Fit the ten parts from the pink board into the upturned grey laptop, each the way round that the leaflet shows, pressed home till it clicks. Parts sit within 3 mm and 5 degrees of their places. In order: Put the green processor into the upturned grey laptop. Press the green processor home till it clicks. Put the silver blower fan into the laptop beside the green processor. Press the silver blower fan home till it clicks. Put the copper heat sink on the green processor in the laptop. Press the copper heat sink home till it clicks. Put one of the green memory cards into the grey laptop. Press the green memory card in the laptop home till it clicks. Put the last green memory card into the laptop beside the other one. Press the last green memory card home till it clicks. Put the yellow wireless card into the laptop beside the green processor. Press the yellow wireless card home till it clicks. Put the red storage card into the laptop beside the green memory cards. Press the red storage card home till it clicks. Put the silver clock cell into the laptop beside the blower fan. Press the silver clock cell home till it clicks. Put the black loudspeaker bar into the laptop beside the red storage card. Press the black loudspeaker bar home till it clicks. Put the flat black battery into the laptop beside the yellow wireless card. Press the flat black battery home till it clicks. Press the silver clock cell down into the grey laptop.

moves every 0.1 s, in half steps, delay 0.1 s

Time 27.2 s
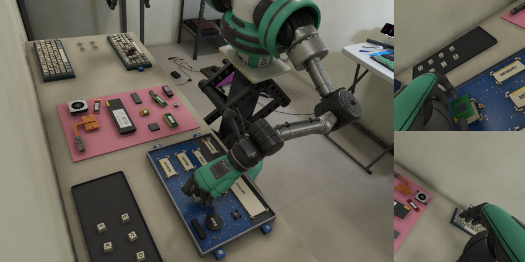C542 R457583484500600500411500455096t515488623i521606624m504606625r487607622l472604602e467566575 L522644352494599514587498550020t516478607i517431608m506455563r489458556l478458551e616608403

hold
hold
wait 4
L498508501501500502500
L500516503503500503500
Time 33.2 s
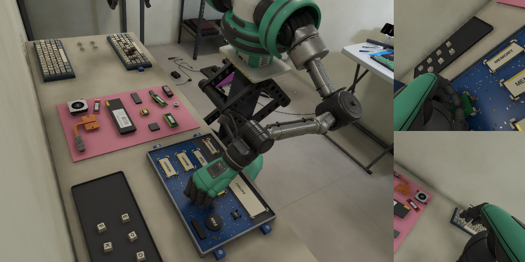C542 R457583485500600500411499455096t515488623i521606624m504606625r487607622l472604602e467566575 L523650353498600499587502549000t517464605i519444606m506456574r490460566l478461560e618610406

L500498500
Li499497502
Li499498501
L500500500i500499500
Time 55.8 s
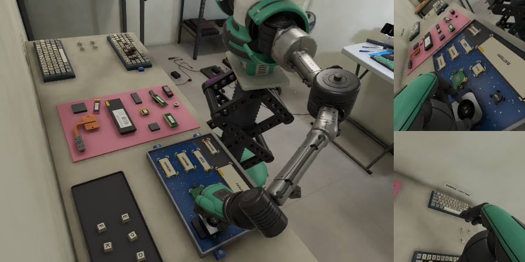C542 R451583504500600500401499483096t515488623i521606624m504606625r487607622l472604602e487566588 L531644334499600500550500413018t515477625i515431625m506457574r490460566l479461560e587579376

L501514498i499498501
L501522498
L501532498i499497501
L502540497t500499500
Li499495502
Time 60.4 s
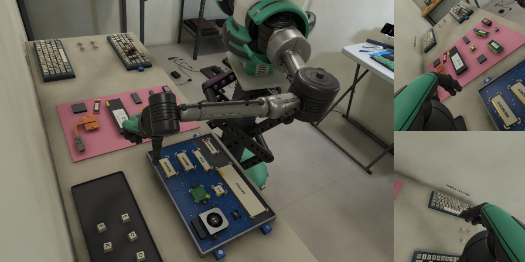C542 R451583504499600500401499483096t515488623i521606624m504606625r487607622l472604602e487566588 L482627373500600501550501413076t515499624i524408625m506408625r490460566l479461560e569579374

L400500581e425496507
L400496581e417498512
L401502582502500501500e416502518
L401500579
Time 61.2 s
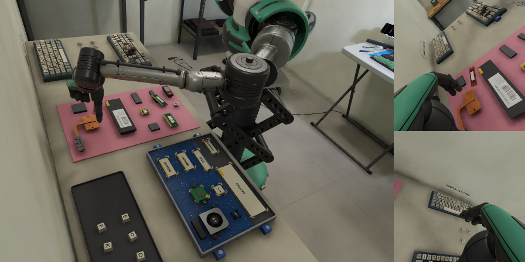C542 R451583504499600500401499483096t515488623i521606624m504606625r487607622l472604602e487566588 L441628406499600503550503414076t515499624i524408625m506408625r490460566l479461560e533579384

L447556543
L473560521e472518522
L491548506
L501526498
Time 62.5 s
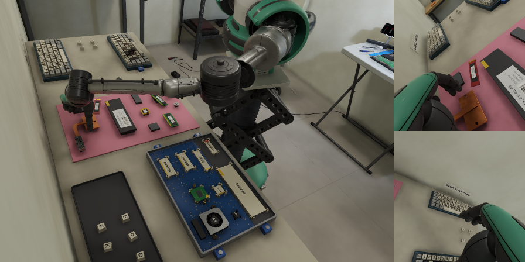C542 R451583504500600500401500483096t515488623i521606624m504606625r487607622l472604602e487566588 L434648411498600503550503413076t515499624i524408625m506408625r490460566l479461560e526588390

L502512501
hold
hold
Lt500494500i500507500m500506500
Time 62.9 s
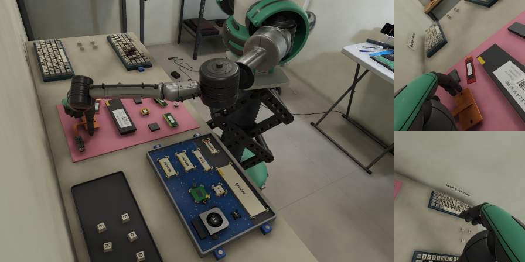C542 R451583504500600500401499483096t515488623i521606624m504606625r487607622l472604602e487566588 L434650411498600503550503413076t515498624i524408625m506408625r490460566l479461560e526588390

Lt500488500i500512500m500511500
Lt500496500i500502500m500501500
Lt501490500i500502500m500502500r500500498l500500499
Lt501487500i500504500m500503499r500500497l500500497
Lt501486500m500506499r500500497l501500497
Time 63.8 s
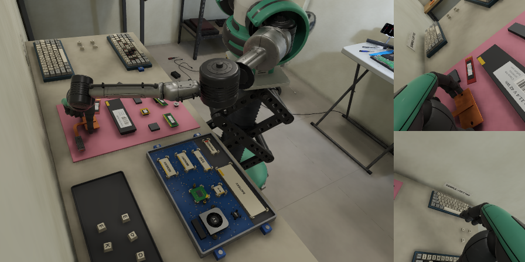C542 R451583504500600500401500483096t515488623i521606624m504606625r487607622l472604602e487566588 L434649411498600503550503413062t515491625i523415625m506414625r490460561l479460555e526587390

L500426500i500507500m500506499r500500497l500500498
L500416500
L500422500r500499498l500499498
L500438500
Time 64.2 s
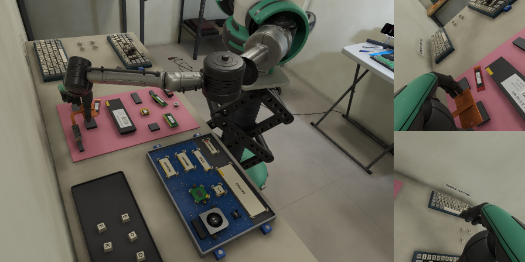C542 R451583504500600500401500483096t515488623i521606624m504606625r487607622l472604602e487566588 L434636411498600503550504413062t515492624i524415625m506415625r490460558l479460553e527582389

L501460498
Lr499499499l500499499
L500496500
hold
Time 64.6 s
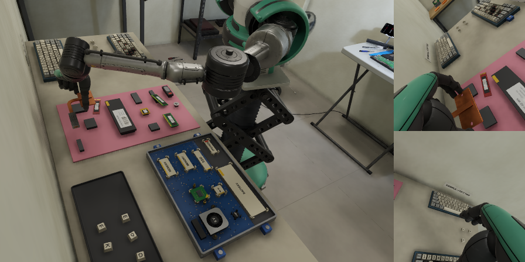C542 R451583504500600500401500483096t515488623i521606624m504606625r487607622l472604602e487566588 L434627411498600503550504413062t515492624i524415625m506415625r490459557l478459552e527579388

Lr500498499
B496500500
B484501499
B467503499
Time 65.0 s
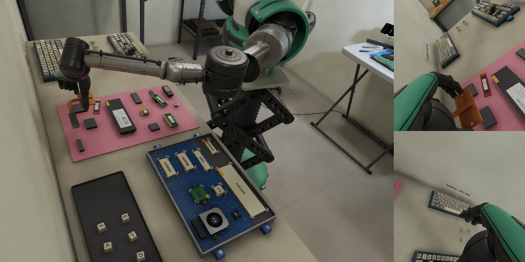C542 R452584504500600500401500483096t515488623i521606624m504606625r487607622l472604602e489566589 L435628412499600503550503413062t515492624i524415625m506415625r490457556l478458551e529579389

L511492502500500500500 B453505499
L516488501 B448506499
B451505499
B463504499
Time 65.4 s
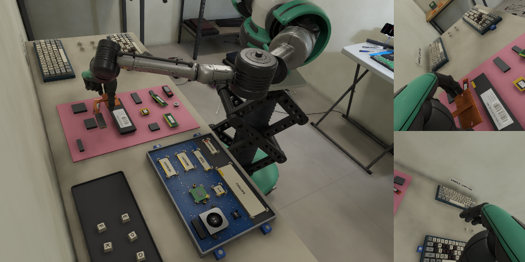C542 R472583506499600500401499483096t515488623i521606624m504606625r487607622l472604602e504566590 L455626413499600503550504413062t515492624i524415625m506415625r490457556l478458551e543579390

B480502499
hold
hold
hold
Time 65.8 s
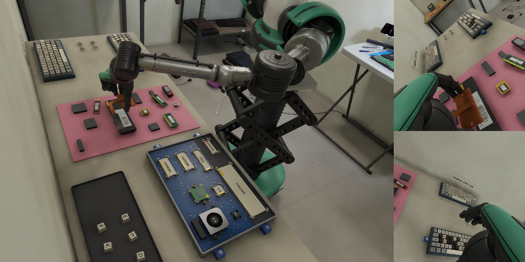C542 R479583507499600500401499483096t515488623i521606624m504606625r487607622l472604602e515566591 L462627414499600503549503413062t515492624i524415625m506415625r490457556l478458551e554579391

hold
hold
hold
hold
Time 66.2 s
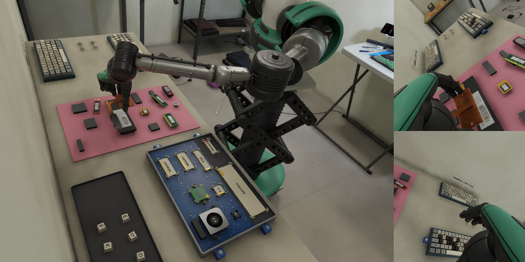C542 R479583507499600500401499483096t515488623i521606624m504606625r487607622l472604602e515566591 L462626414499600503549504413062t515492624i524415625m506415625r490457556l478458551e553579391

hold
hold
hold
L516498486
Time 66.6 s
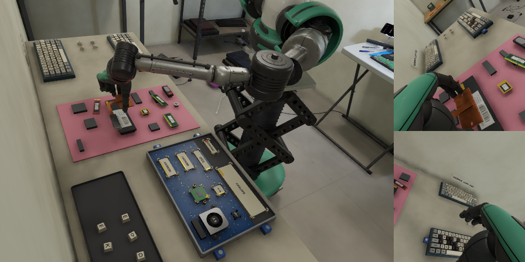C542 R478583507500600500401500483096t515488623i521606624m504606625r487607622l472604602e515566591 L461627414499600503549503413062t515492624i524415625m506415625r490457556l478458551e553579391

L531498470
L551498447499500502500
L566498431
L579498417499498502500
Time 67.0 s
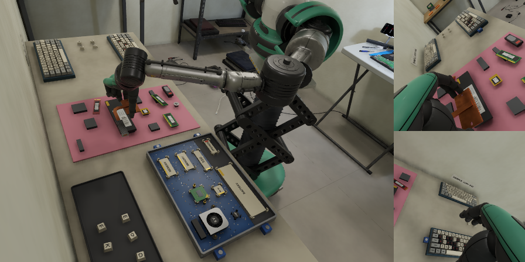C542 R478583507500600500401500483096t515488623i521606624m504606625r487607622l472604602e515566591 L469627406498600503549503413062t515492624i524415625m506415625r490457556l478458551e559580387

L585498412t502487500
L589498409497500501500
L589498409497500501500e580492477
L588498411e574490482
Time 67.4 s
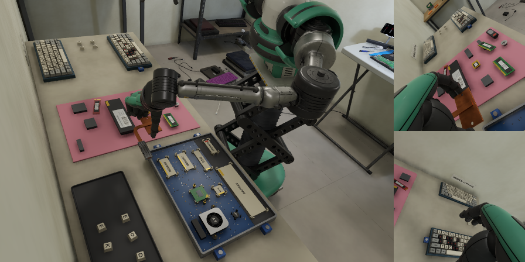C542 R478583507500600500401500483096t515488623i521606624m504606625r487607622l472604602e515566591 L486627388496600501550503413062t516492625i524415625m506415625r490457556l478458551e576580379

L586498410500498500500
L587500408497498501500
L587500408t500487499
L585506412
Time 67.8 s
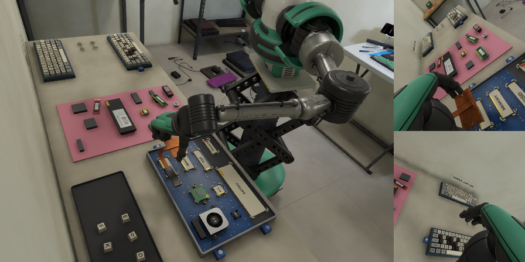C542 R478583507500600500401500483096t515488623i521606624m504606625r487607622l472604602e515566591 L504627369495600500551503414062t516492625i524415625m506415625r490457556l478458551e591579376

L580518420498500499500
L558542440
L538562462
L518562483500500500500
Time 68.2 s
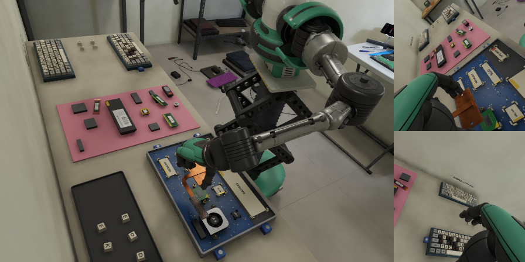C542 R478583507499600500401499483096t515488623i521606624m504606625r487607622l472604602e515566591 L519635354495600500551502414062t515492625i524415625m506415625r490457556l478458551e599579376

L506548494
L500526500
hold
hold
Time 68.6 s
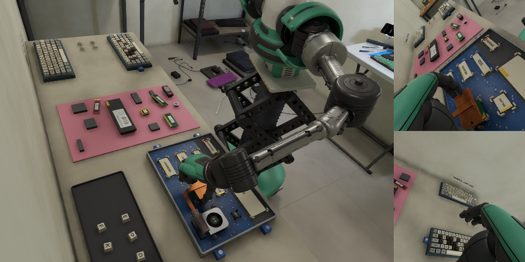C542 R478583507500600500401500483096t515488623i521606624m504606625r487607622l472604602e515566591 L520641353495600500551503414062t515492625i524415625m506415625r490457556l478458551e599580376

hold
hold
L504506498499502502500
L506510494t499488499m500505500
L506508494499502502500
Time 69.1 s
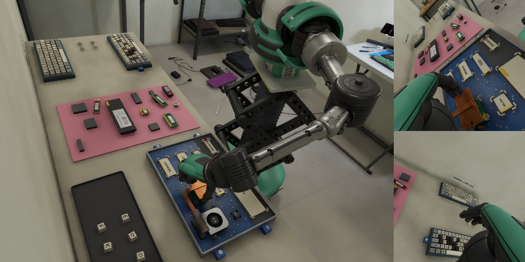C542 R478583507500600500401500483096t515488623i521606624m504606625r487607622l472604602e515566591 L520642353494600500550503414062t515492625i524415625m506415625r490457556l478458551e599580376

hold
hold
hold
L500502500498498503500
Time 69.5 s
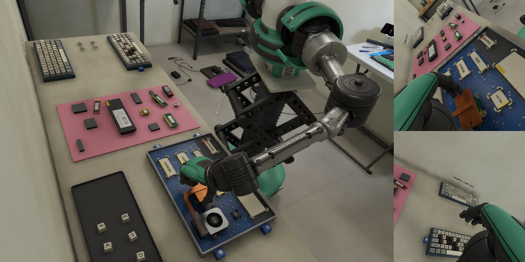C542 R478583507500600500401500483096t515488623i521606624m504606625r487607622l472604602e515566591 L521643352494600499550503413062t514491624i524415625m507414626r490457556l478458551e599581376

L502506501497496505500
L502510501
L502512501
L500514500t502488499
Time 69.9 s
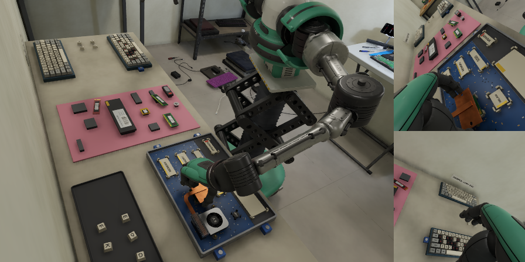C542 R478583507500600500401500483096t515488623i521606624m504606625r487607622l472604602e515566591 L521644352491600498551503414062t514491624i524415625m507414626r490457556l478458551e601580376

L500514500
hold
hold
hold
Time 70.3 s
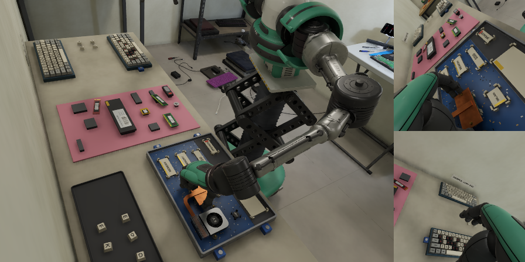C542 R478583507500600500401500483096t515488623i521606624m504606625r487607622l472604602e515566591 L521647352491600498551503414062t515491624i524415625m507415626r490457556l478458551e600581376

L500500500t500491500i499505500m500504499
Lt500497500i500502500m500501500
Lt500501500i500499500m500499500
Lt500501500
Lt500502500i500498500m500498500
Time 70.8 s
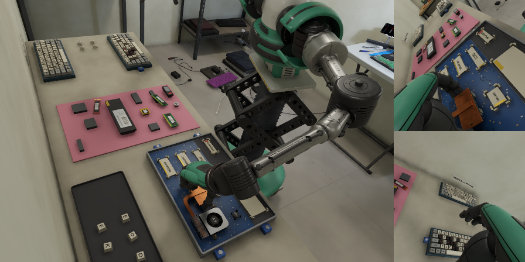C542 R478583507500600500401500483096t515488623i521606624m504606625r487607622l472604602e515566591 L521647352491600498551503414064t515493624i524414625m507414626r490457556l478458551e600581376

Lt500502500i500498500m500497500
L502498501i500498500m500498500
L502490501r500502503l500501501
L500480500r500501503l501502505
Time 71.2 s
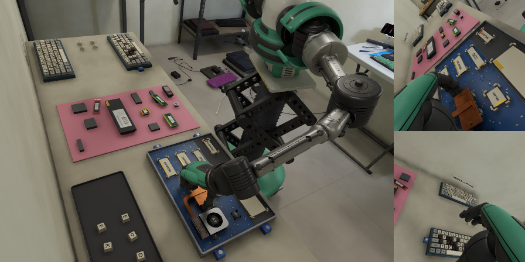C542 R478583507500600500401500483096t515488623i521606624m504606625r487607622l472604602e515566591 L521647352491600498551503414068t515495624i524412625m507411626r490457556l478458551e600581376

L500478500r500502506l500501504
L500482500t500497500i500503500m500503500r500502508l501501507
L499490497503502492500t500491500i500508500m500508500
L498496496505504484500t500487500i500512500m500512500
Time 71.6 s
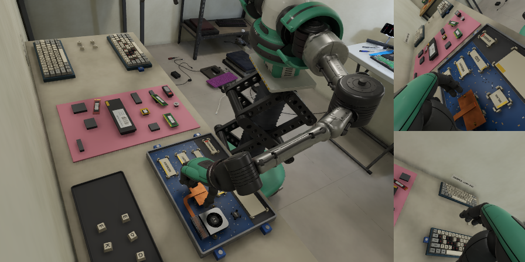C542 R478583507500600500401500483096t515488623i521606624m504606625r487607622l472604602e515566591 L521643352491600498551502414068t515495624i524412625m507412626r490460563l478460556e601580376

Lt500488500i500512500m500512500
L498500499501502494500t500490500i500512500m500513500
L503498499t500491500i500512500m500512500
Lt500491500i500506500m500506500
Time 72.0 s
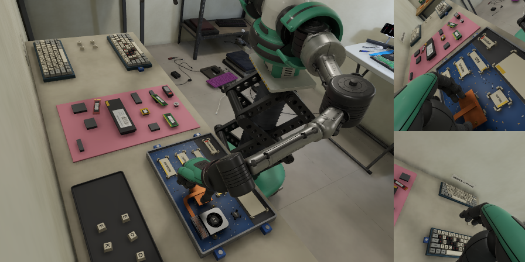C542 R478583506500600500401500483096t515488623i521606624m504606625r487607622l472604602e515566591 L521643352499600500550501413038t515480624i524427626m507427626r490460566l479461560e596581376

Lt500492500i500506500m500506499
Lt500498499i499503499l500500499
Lt500499500i500503500l500500499
Li500501500l500501500
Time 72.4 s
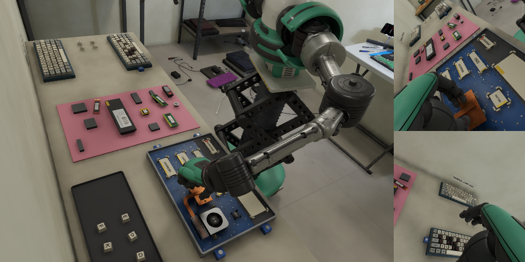C542 R478583507500600500401500483096t515488623i521606624m504606625r487607622l472604602e515566591 L521643352499600500550501413020t515471624i524436625m507436625r490460566l479461560e596581376

Lt501495499i500503499m500502499r500500499l500500499
Lt500499500i500501500m500499500r500499500l500500501
Lt500497499i500502500m500501500l500499500
L500500500t500500501i500499501m500500501l500500501
L500506500t500498500i500501500m500501500l501500500
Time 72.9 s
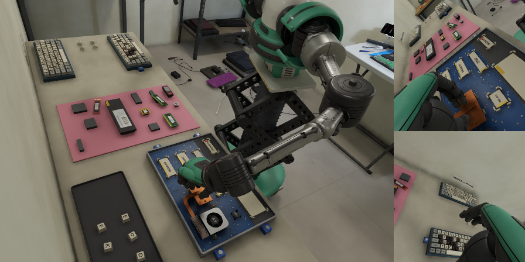C542 R478583507500600500401500483096t515488623i521606624m504606625r487607622l472604602e515566591 L521643352499600500550501413016t515469624i524439625m507437625r490459566l478461559e596581376

L500512500t500501500i500498500m500499500
L500512500t500501500i500499500
L500508500
Lr500501500
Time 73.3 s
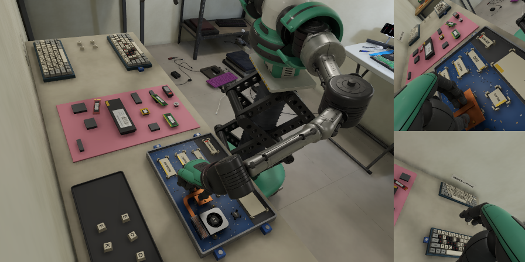C542 R478583507500600500401499483096t515488623i521606624m504606625r487607622l472604602e515566591 L521644352499600500550501413016t515469624i524438625m507437625r490459566l479461560e595581376

L500506500i500498500
hold
hold
L500514500
L500522500t500496499i500501500m500502499r500499499l500500499
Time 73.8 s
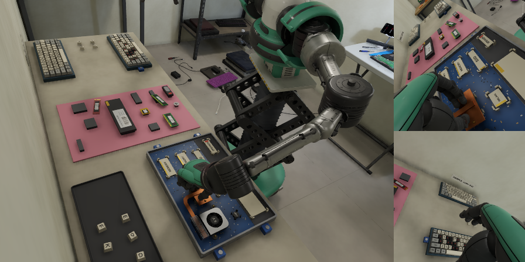C542 R478583507499600500401499483096t515488623i521606624m504606625r487607622l472604602e515566591 L521644352499600500550500413017t515469624i524438625m507437625r490460566l479461560e595581376

L501530498500500500500t500491498i500503500m499504499r500500497l500500497
L501538498t501489497i499504499m499505498
L501538498m500503499r500500497l501500497
L501536498
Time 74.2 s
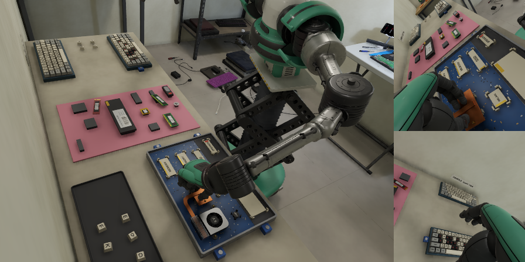C542 R479583507499600500401499483096t515488623i521606624m504606625r487607622l472604602e515566591 L521645352498600499550500414014t515469624i523438625m506441623r490460563l479461556e595582376

L501526498t501492499i500502500m500499501l501500500
L499516497t501498500i500499500m500495501r500500502l500500502
L499506497t500502501i501497501m500494502
L500498500t500503501i500497501r500500502l500500502
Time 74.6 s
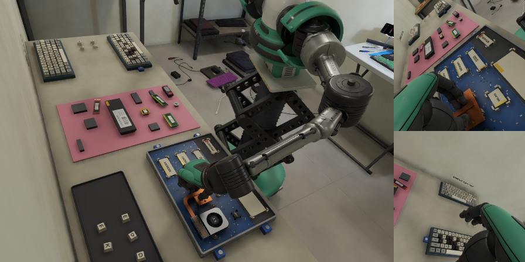C542 R478583507500600500401500483096t515488623i521606624m504606625r487607622l472604602e515566591 L521645352499600500550500413016t515468624i523438625m506437624r490460564l479461557e595582376

L500496500t500504501i500496501m500497501r500500502l500500502
Lt499504500
Lt500501500i500499500
hold
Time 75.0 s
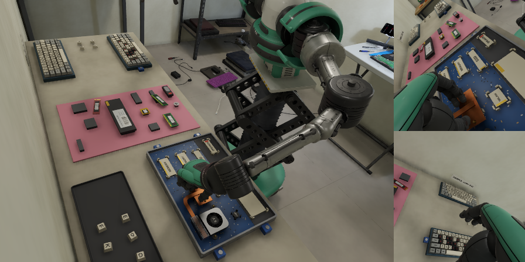C542 R478583507500600500401500483096t515488623i521606624m504606625r487607622l472604602e515566591 L521644352499600500550500413023t515472624i523434626m506434625r490460566l479461559e595582376

L500498500i500501500
L500488500
L500474500
L500460500
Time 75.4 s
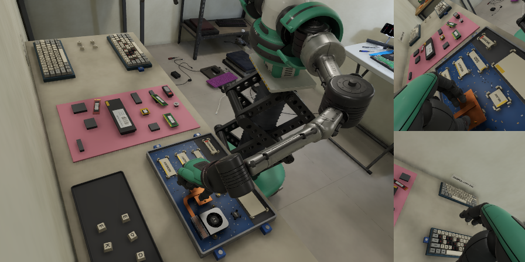C542 R478583506500600500401500483096t515488623i521606624m504606625r487607622l472604602e515566591 L521643352499600500550501413023t515472625i523435626m506434626r490460566l479461559e596581376

L502452501
L500456500
L500468500
L500484500
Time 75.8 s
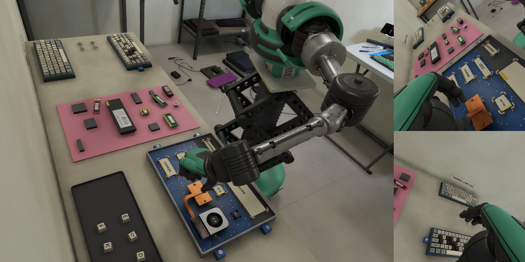C542 R478583507500600500401499483096t515488623i521606624m504606625r487607622l472604602e515566591 L521633352499600500550500413022t515472625i523435626m506434625r490460566l479461559e597580376

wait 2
L500500500
hold
Lt500504501i500494501m500504497
Lt500516502i498481502m499516486
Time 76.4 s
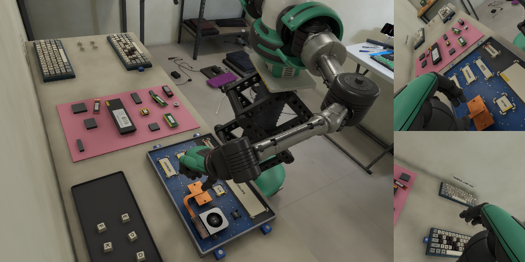C542 R478583507500600500401500483096t515488623i521606624m504606625r487607622l472604602e515566591 L521633352499600500550501413023t515473625i523433626m506435625r490460566l479461559e597580376

Lt500530501i495469501m499523467
Lt500533498i495468497m500517461
Lt500524496i494480495m501506470
Lm501500485
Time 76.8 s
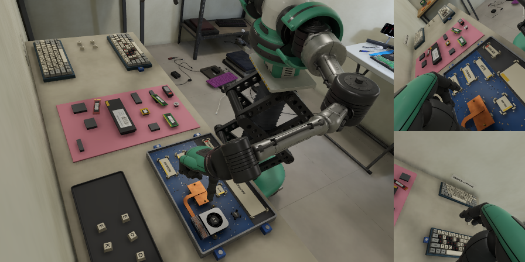C542 R478583507500600500401500483096t515488623i521606624m504606625r487607622l472604602e515566591 L521633352499600500550501413064t515508624i518398625m506458582r490460566l479461559e597580376

hold
Lm500499496
hold
L501488503t500490501i499504500m500499498
L499472506
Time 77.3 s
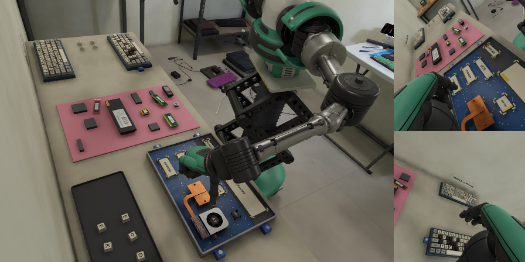C542 R478583507500600500401500483096t515488623i521606624m504606625r487607622l472604602e515566591 L521633352499600500550501413069t515512623i515399625m506457575r490460566l479461559e597580376

L489464529498498503500t500492501i500502500
L477472564499494506500t500495500i500498499
L469484592497490508500
L463492609498490511500i500495498
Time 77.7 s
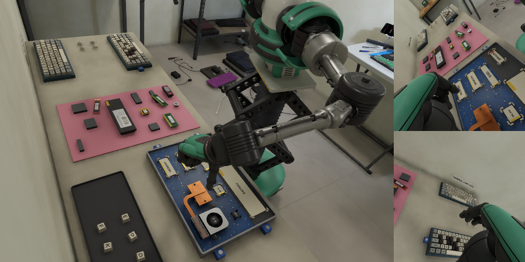C542 R478583506500600500401500483096t515488623i521606624m504606625r487607622l472604602e515566591 L519627358497600499551501414055t515501624i515407627m506457574r490460566l479461559e601579376

L461496617498490511500t500496500i500497499m500500499
L460500619498490511500t500500501i500493498m500499500
L459500616498490511500t500501500i500496498m500500501
L460500619497490512500i500496498m500500501
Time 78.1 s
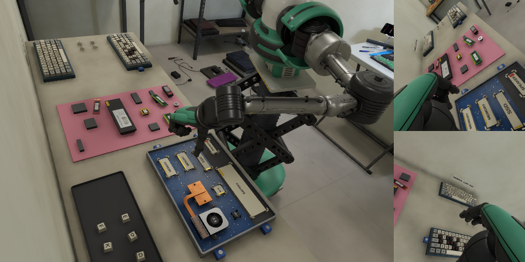C542 R478583507500600500401500483096t515488623i521606624m504606625r487607622l472604602e515566591 L510627381491600496557502418051t515498624i515407627m506456574r490460566l479461559e607577376

L459500620497488512500
L459500620497490512500i500496498
L460500618498490511500i500496498
L460500619498490511500t500498500i500493498
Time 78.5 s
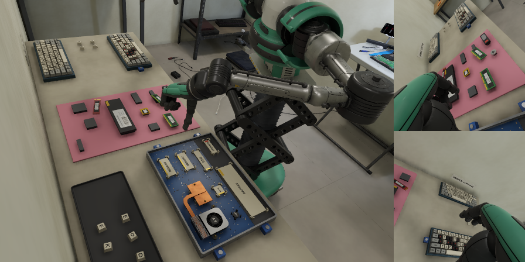C542 R478583507500600500401500483096t515488623i521606624m504606625r487607622l472604602e515566591 L502627405484598493563504423053t515499624i515407627m506456575r490460566l479461559e604578376

L460498618497490512500t500493501i500497500m500500498r500500499l500500499e440504498
L460498618495490511500t500489501i500503501m500500497r500500497l500500497e429498501
L461498617495488511500t500489500i500507501m500500497
L462506615496488510500t500506499i500495498m500500501r500500502l500500502
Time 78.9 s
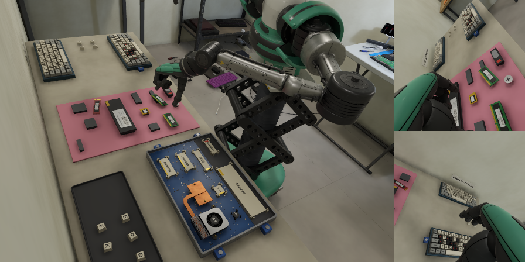C542 R478583506499600500401499483096t515488623i521606624m504606625r487607622l472604602e515565591 L493626429477597489568507427047t515493625i515406627m506456573r490460564l479461558e592579376

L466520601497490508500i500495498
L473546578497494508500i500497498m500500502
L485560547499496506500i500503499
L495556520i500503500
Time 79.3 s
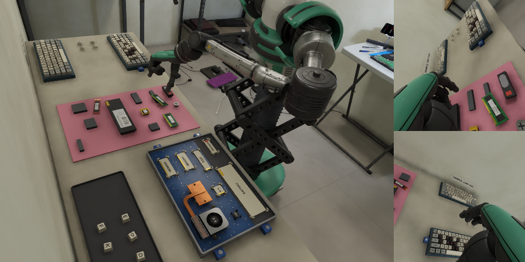C542 R478583507500600500401500483096t515488623i521606624m504606625r487607622l472604602e515566591 L485631450473595484572509432053t515498624i515405626m506456574r491460566l479461560e574582380

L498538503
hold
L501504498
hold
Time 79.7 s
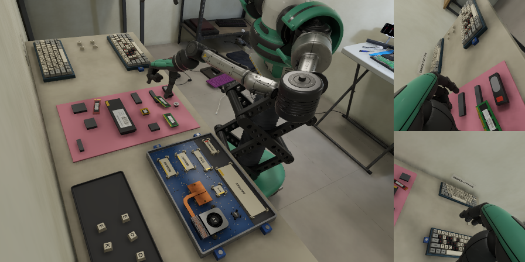C542 R478583506500600500401500483096t515488623i521606624m504606625r487607622l472604602e515566591 L484639452472595484573510432052t515499624i515408626m506456574r490460566l479461560e571585381

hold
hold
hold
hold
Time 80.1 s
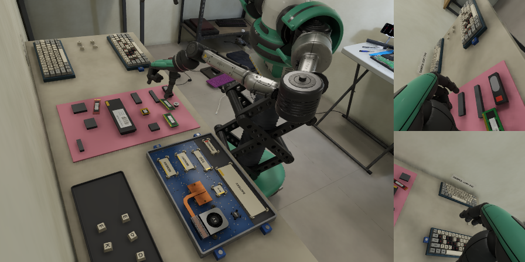C542 R478583507500600500401500483096t515488623i521606624m504606625r487607622l472604602e515566591 L485640452472595484573510432052t515499624i515408626m506456574r490460566l479461560e571585381

hold
L511508493500504496500
L523518486501510491500
L532526482502516489500
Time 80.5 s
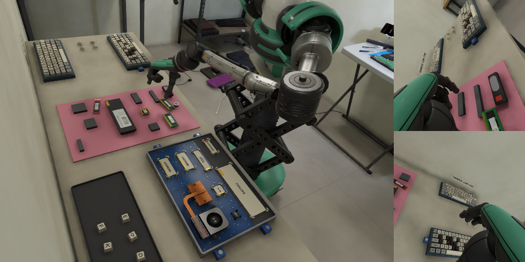C542 R478583507500600500401500483096t515488623i521606624m504606625r487607622l472604602e515566591 L485640452473595484572509431052t515499624i515408626m506456574r490460566l479461560e572585381

L536530480502518489500
L532534482499516490500
L527534486499514490500
L516530493
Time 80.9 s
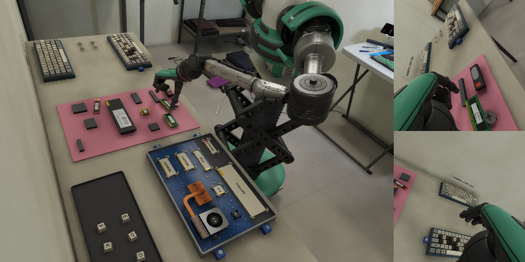C542 R478583506500600500401500483096t515488623i521606624m504606625r487607622l472604602e515566591 L492646448478597487564505424052t515499624i515408626m506456574r490460566l479461560e578585379

L506524499
L500514500
hold
hold
